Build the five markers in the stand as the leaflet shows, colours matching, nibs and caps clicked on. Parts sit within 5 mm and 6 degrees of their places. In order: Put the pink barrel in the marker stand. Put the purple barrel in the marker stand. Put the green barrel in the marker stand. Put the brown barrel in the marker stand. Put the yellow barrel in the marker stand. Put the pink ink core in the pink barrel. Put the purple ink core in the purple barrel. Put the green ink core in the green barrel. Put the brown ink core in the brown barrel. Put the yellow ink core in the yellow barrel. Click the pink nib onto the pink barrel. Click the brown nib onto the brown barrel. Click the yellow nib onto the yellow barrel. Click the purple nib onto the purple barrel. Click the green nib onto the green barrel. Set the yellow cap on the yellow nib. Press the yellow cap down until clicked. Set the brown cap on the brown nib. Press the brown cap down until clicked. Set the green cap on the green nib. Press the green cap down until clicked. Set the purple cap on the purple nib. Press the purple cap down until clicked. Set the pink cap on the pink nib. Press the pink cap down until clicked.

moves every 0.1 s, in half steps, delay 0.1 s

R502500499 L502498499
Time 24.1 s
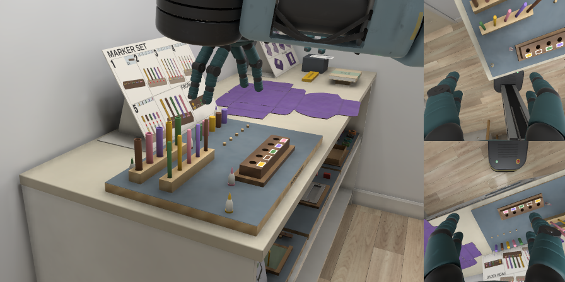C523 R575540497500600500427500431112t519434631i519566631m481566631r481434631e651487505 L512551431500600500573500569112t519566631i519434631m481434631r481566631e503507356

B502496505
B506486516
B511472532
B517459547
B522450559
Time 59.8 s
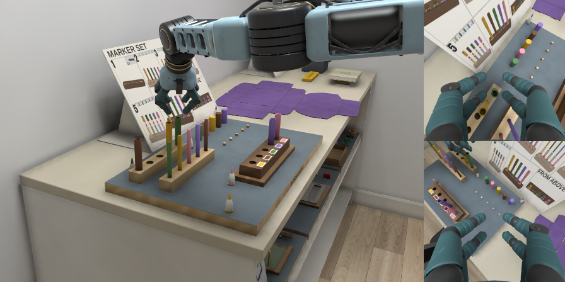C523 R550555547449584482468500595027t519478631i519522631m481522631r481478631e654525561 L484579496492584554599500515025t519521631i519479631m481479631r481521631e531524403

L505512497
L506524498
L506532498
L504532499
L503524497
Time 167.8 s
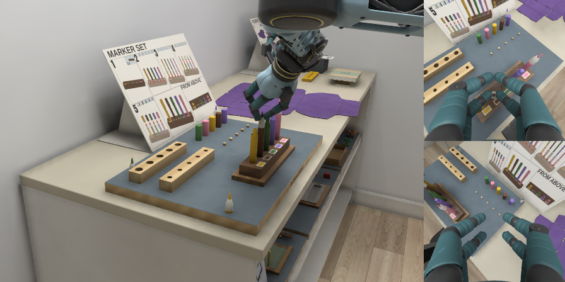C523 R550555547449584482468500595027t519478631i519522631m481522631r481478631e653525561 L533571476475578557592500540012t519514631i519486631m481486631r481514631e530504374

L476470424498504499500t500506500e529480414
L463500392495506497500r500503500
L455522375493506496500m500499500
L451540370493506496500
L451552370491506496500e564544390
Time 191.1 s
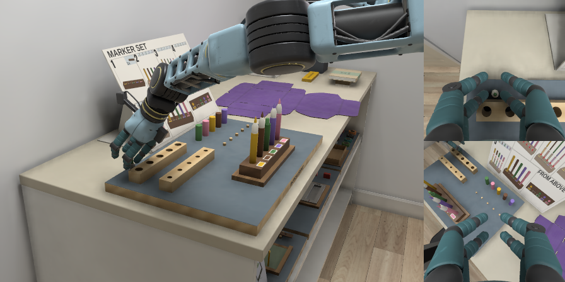C523 R550555546449584482468500595020t519482631i519518631m481518631r481482631e653525561 L458600463451584524544500590020t519518631i519482631m481482631r481518631e529523395

hold
Lt500495500i500505500m500506500r500495500
hold
Lt500495500r500495500
Lt500495500i500505500m500506500r500495500
Lt500495500i500505500m500506500r500495500
Lt500495500i500505500m500506500r500495500
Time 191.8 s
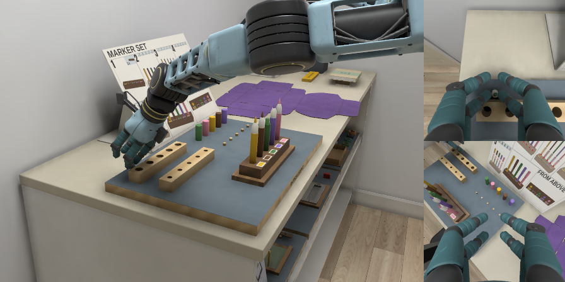C523 R550555546449584482468500595020t519482631i519518631m481518631r481482631e653525561 L458600463451584524544500590008t519512631i519488631m481489631r481512631e529523395

Lt500495500i500505500m500501500r500499500
Lt500495500i500505500
L503496497t500498500i500503500m500503499r500497499
L506476498t500498499i500505498m500509497r500491497
L513452501500502500500t500498498r500492497
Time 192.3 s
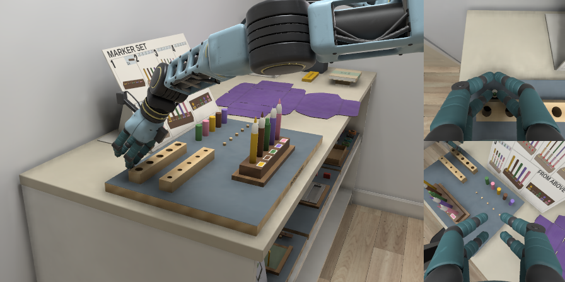C523 R550555546449584482468500595020t519482631i519518631m481518631r481482631e653525561 L458600463451584524544500590000t519506631i519493631m481491632r481511632e529523394

L539430506500512500500i500504497m500507497
L570420515500522500500i500503498m500507497
L601422521500532500500
L619428527500538500500
L629434528500542500500e503452450
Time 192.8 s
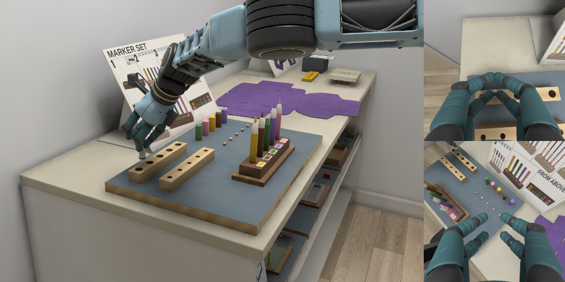C523 R550555546449584482468500595020t519482631i519518631m481518631r481482631e653525561 L471586466454584531556500583000t519506630i519493630m481491632r481511632e528514385

L634438529499544498500
L636442529499546498500
L638442528499546498500
L638444530499546498500
L640446529499546498500
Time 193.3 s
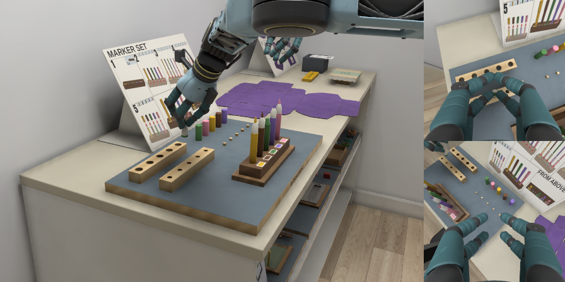C523 R550555546449584482468500595020t519482631i519518631m481518631r481482631e653525561 L494576471464584541575501566000t519506630i519493630m481491632r481511632e529506377

L638446530499546498500
L640448529499546498500
L640450529499546498500e503472503
L636454529501544498500e503472512
L626464525499540498500
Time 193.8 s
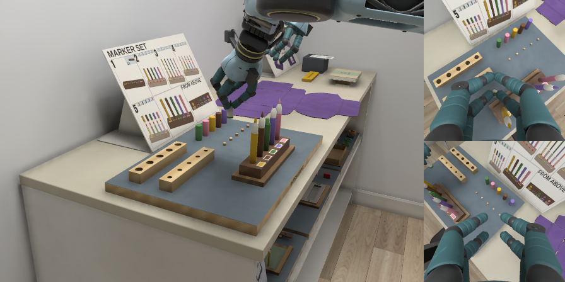C523 R550555546449584482468500595020t519482631i519518631m481518631r481482631e653525561 L520566477477584549591501541000t519506630i519493630m481491632r481511632e530501375

L611476522499534498500
L585498517499524498500
L561520511
L535530505
L519528501
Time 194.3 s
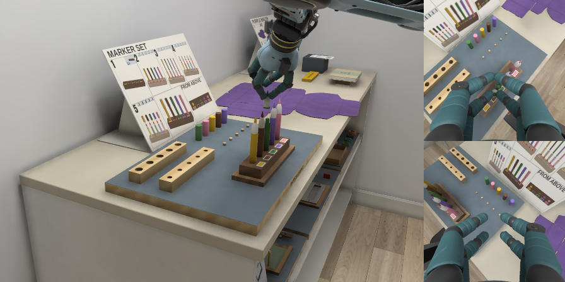C523 R550555546449584482468500595020t519482631i519518631m481518631r481482631e653525561 L538564481487584552597500524000t519506630i519493630m481491632r481511632e530500379

L508518500
L504510499
hold
hold
hold
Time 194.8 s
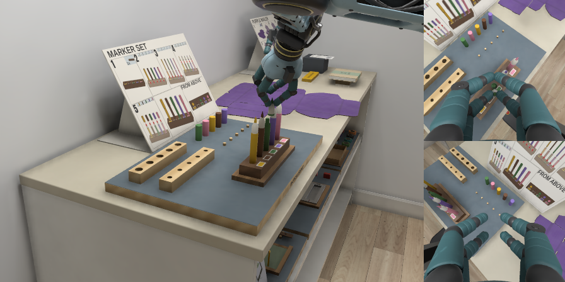C523 R550555546449584482468500595020t519482631i519518631m481518631r481482631e653525561 L539568481487584553597500524000t519506630i519493630m481491632r481511632e529502380

hold
L498502507
L494506516
L493512520
L494516516
L498516509
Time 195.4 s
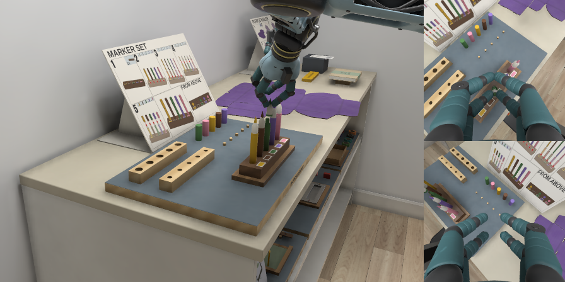C523 R550555546449584482468500595020t519482631i519518631m481518631r481482631e653525561 L538569484488584552597500524000t519506630i519493630m481491632r481511632e529503383

L499514502
L499512498
L501512498
L501510498
hold
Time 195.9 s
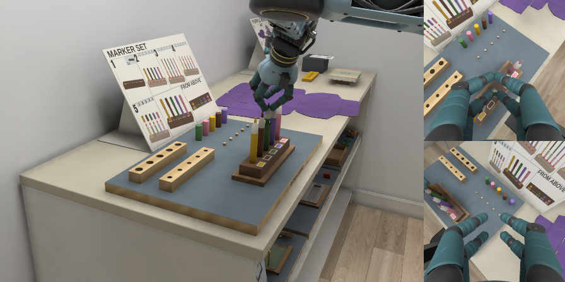C523 R550555546449584482468500595020t519482631i519518631m481518631r481482631e653525561 L538572485487584553597500524000t519506630i519493630m481491632r481511632e529504384

hold
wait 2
L501506498
L501514498
L501518498
L501518498
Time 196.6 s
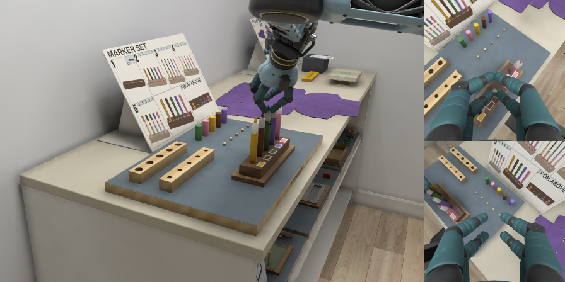C523 R550555546449584482468500595020t519482631i519518631m481518631r481482631e653525561 L538573485487584553597500524000t519506630i519493630m481491632r481511632e529505384

L501514498
L501516498
L500518500
L498518501
L498518501500500500500
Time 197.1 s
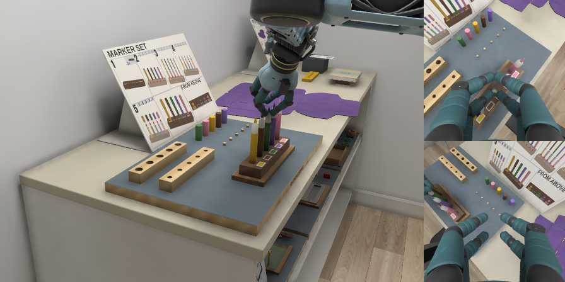C523 R550555546449584482468500595020t519482631i519518631m481518631r481482631e653525561 L538575485487584553597500524000t519506630i519493630m481491631r481511631e529506385

hold
hold
hold
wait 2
R482510494t500496500i500504500m500504500r500496500 L499506496r500493498
R460524490 L499498496t500502500i500500499m500503499r500496499
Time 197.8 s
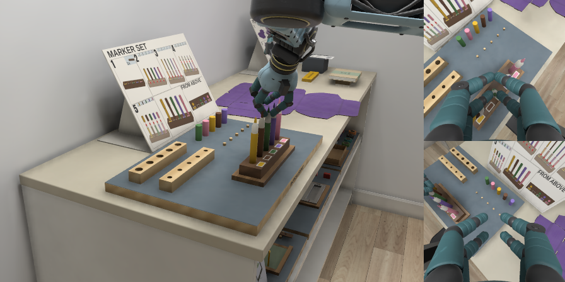C523 R550555546449584482468500595021t519481631i519518631m481518631r481481631e652525561 L538575485487584553597500524000t519506630i519493630m481491631r481511631e528506385

R433540482500498500500 L499476498t500507501i500493501m500496500r500502500e502484499
R413554477500496500500 L494456493t500511501i500489501m500492500r500506500e504474491
R402562472501494502500 L478438473m500491500r500507500e508466461
R395568470501494502500 L458434443501498502500e514470426
R392572468502494501500 L439442417500496500500m500497500r500503500e520480404
